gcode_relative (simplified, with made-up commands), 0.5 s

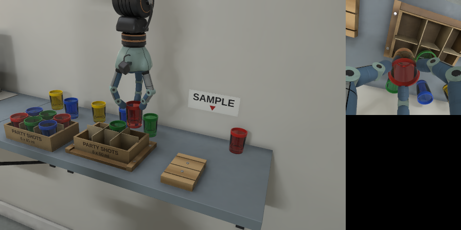R 483 -142 144, 1 0 -100, 43 90 0, 41, tips 0 -27 146, 26 15 146, -24 14 146. Base. Camera -172 -366 405, 91 16 -39, 20 -98 5

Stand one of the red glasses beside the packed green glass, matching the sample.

G91 G1 X0.5 Y-0.3 Z-58.9 A0.2 B0.4 C0.0 S26.1
